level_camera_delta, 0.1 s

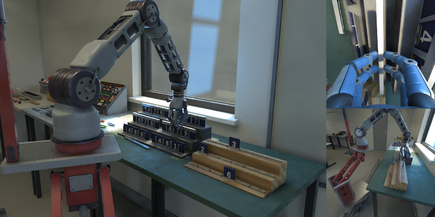R 77 399 1395, 0 100 0, 73 0 68, 10, tips 19 -12 146, 18 14 146, -18 14 146, -18 -12 146. Base. Camera 516, 0 22 98, 100 0 0

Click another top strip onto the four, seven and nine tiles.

R494481500500500500505t500497500i500503500m500503500r500497500
